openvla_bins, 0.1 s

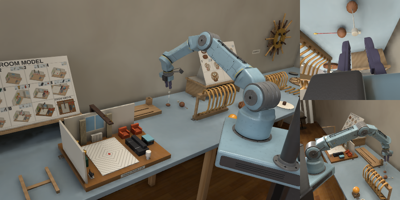R 130 -87 1658, 13 84 52, -58 -36 73, 25. Base. Camera 702, 7 -91 -40

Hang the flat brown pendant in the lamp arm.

128 128 128 128 128 128 88 128 128 128
